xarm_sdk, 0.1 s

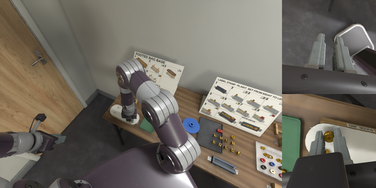R 393 -110 75, 0 0 -100, 45 89 0, 19. L 331 246 294, 30 -27 -92, -67 -74 -1, 18. Base. Head -23 53. Camera 11 -28 885, 56 -24 -80, -39 -92 0
right.set_servo_cartesian([392.9, -109.6, 75.4, -179.9, -0.2, 153.4])
right.set_gripper_position(175)
left.set_servo_cartesian([331.4, 245.6, 293.7, -179.5, -23.6, -42.6])
left.set_gripper_position(163)
base.move(0.0, 0.0, 0.0)
head.move(-22.8, 52.8)

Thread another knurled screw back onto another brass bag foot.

right.set_servo_cartesian([394.8, -110.6, 74.2, -179.9, -0.2, 153.4])
right.set_gripper_position(122)
left.set_servo_cartesian([331.3, 245.4, 293.8, -179.4, -23.6, -42.6])
base.move(0.0, 0.2, 0.0)
